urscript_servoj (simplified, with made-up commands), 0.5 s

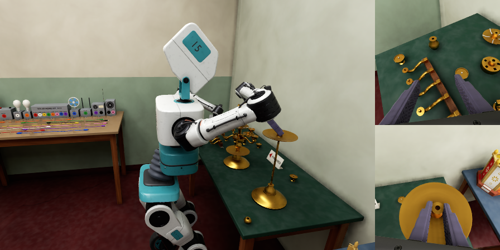R joints 127 34 -99 118 79 -96 -79, 498 -168 378, 66 -25 -71, -36 -93 0, 23. L joints 104 76 -123 117 43 -91 -63, 433 537 141, 25 66 -71, 94 -35 0, 74. Torso joints 303. Base. Camera -93 -1013 741, 17 93 -34, 99 -17 2
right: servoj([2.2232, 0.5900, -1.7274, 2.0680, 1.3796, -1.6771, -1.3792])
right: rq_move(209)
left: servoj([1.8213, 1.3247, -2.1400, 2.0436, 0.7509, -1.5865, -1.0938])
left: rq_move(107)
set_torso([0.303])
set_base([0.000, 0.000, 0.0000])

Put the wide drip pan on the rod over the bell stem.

right: servoj([2.1628, 0.5921, -1.7682, 2.1255, 1.3050, -1.6543, -1.3083])
right: rq_move(255)
set_base([0.000, 0.000, 0.0003])
